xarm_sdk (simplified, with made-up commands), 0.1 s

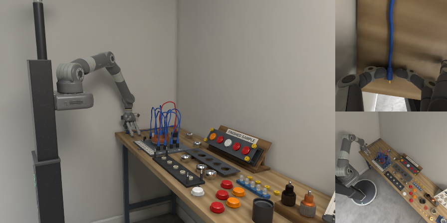R 556 384 -8, 0 0 -100, 7 -100 0, 21, tips 0 -23 158, 30 125 157, 0 21 160, -30 125 157. Base. Camera -228 -1531 558, 51 84 -18, 86 -51 1
arm.set_servo_cartesian([555.7, 384.5, -8.2, -179.9, 0.1, 3.8])
arm.set_gripper_position(115)
arm.move_thumb(0.0, -23.0, 157.9)
arm.move_index(30.3, 125.0, 156.6)
arm.move_middle(0.0, 20.8, 159.8)
arm.move_ring(-30.3, 124.5, 157.0)
base.move(0.0, 0.0, 0.0)

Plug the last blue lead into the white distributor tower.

arm.set_servo_cartesian([556.7, 381.3, -8.8, -179.9, 0.1, 3.8])
arm.set_gripper_position(113)
arm.move_thumb(0.0, -22.6, 157.3)
arm.move_index(30.3, 125.1, 156.5)
arm.move_middle(0.0, 20.9, 159.7)
arm.move_ring(-30.3, 124.5, 157.2)
